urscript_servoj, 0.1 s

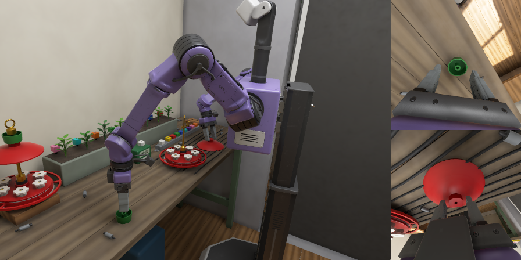R joints 137 78 19 133 -55 -84 98, 288 -272 852, -30 17 -94, -49 -87 0, 47. L joints 153 38 -19 112 -29 -40 39, 404 456 871, 0 0 -100, -51 86 0, 68. Torso joints 741. Base. Camera -5 1071 1381, 26 -91 -33, -95 -30 5
servoj([2.3893, 1.3589, 0.3350, 2.3236, -0.9681, -1.4632, 1.7069]) # right
rq_move(127) # right
servoj([2.6707, 0.6588, -0.3369, 1.9465, -0.5128, -0.6990, 0.6786]) # left
rq_move(71) # left
set_torso([0.741])
set_base([0.000, 0.000, 0.0000])

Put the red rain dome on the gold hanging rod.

servoj([2.3708, 1.3591, 0.3333, 2.3208, -0.9975, -1.4332, 1.6922]) # right
rq_move(236) # right
set_base([0.000, 0.000, 0.0002])
